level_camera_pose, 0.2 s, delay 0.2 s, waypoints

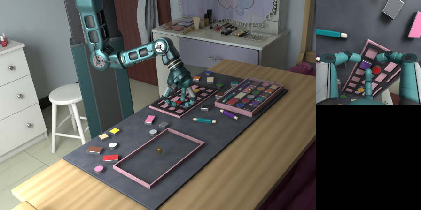R 27 685 1255, 0 100 0, -71 0 70, 39, tips 0 -28 137, 24 14 136, -24 14 136. Base. Camera 730, -5 47 88, 100 10 0
R507671564500600500429500570039t500500500i500500500m500500500 B500500500

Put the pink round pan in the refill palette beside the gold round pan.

R489669544500600500464500593039
